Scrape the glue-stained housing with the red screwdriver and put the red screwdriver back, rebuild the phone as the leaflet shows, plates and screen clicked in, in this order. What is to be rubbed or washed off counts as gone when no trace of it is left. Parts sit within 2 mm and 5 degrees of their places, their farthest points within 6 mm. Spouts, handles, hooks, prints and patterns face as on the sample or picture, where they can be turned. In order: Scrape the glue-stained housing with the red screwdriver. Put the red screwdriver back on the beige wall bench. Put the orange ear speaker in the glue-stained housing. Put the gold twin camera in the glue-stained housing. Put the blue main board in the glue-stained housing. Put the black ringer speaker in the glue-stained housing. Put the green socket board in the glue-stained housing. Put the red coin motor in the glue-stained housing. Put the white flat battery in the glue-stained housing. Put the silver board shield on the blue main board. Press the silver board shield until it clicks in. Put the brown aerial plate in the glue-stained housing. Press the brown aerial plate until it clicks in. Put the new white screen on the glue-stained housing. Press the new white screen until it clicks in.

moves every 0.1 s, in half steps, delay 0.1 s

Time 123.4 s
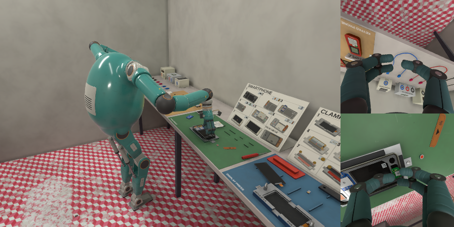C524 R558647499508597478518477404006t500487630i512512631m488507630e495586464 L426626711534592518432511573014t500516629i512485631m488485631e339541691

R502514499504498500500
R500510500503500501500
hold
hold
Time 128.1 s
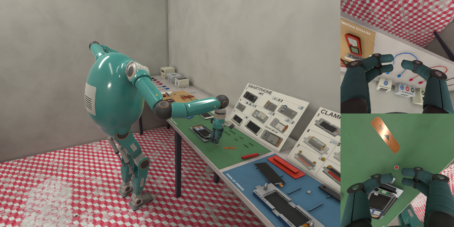C524 R566649482500600500442500418016t500483630i512516631m488516630e493595466 L426626711534592518432511573014t500516629i512485631m488485631e339541691

R500530500
R500524500
R500514500
R500506500
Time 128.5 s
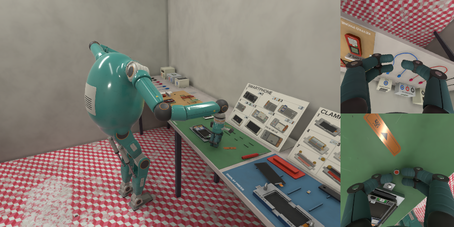C524 R566654482500600500442500418016t500483630i512516631m488516630e493597467 L426626711534592518432511573014t500516629i512485631m488485631e339541691

hold
hold
Rt500505500i500496500m500496500
Rt500506500i500495500m500495500
Ri500495500
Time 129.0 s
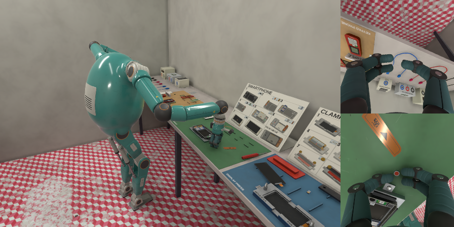C524 R566655482500600500442500418009t500487629i512513631m488513630e492597467 L426626711534592518432511573014t500516629i512485631m488485631e339541691

Rt500504500i500495500m500495500
Rt500498500i500499500m500495500
Rm500495500
Ri500500499m500495500
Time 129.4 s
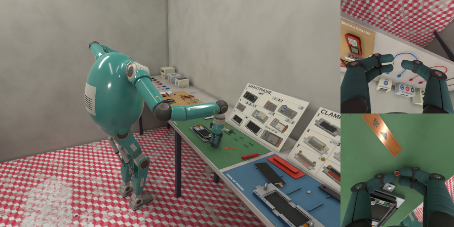C524 R566655482500600500442500418005t500487629i512511631m488507630e492597467 L426626711534592518432511573014t500516629i512485631m488485631e339541691

Rt500502499i500498499m500500499
Rt500504499i500497499m500500499
hold
hold
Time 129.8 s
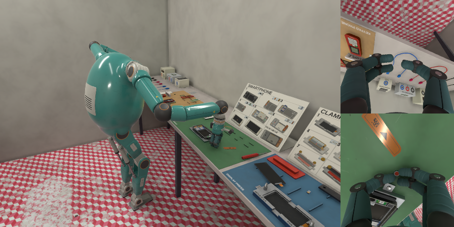C524 R566655482500600500442500418004t500488629i512511631m488507630e492597467 L426626711534592518432511573014t500516629i512485631m488485631e339541691

R500490500
R500476500
R500452500i500496498
R501432502501498497500
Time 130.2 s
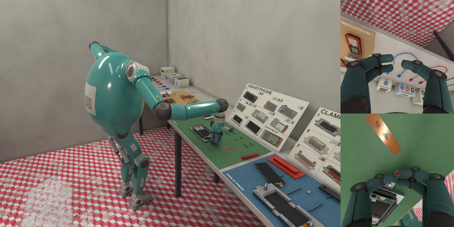C524 R566649482500600500442500418004t500488630i512511631m488507630e493595466 L426626711534592518432511573014t500516629i512485631m488485631e339541691

R499414509501492493500
R496410517502482488500
R493440529502464484500
R491476541500450480500
